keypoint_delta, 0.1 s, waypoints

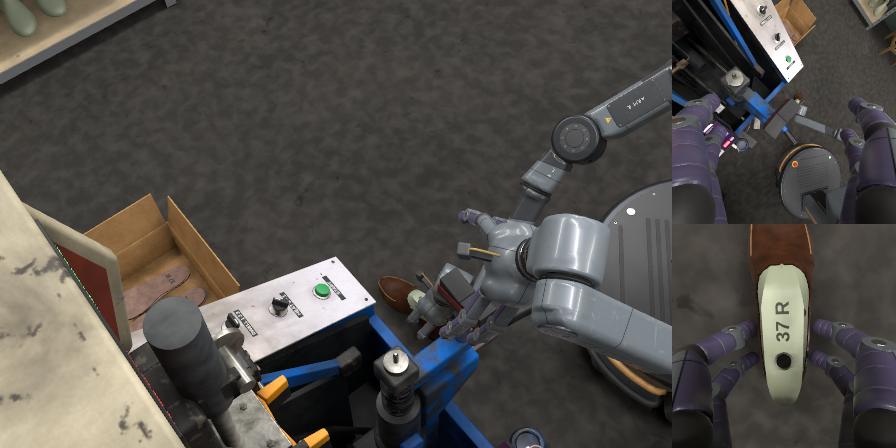R 88 2077 1057, -14 97 17, 77 0 64, 67, tips 22 -43 176, 22 44 176, -22 44 176, -22 -44 176. L 109 1152 651, -39 85 36, 21 -30 93, 151, tips 22 88 176, 22 -88 176, -22 -88 176, -22 88 176. Camera 2130, -7 83 55, 100 8 0

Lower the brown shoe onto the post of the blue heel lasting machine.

R501500499509498511486499492t500508500i500492500m500492500r500508500 L500500500
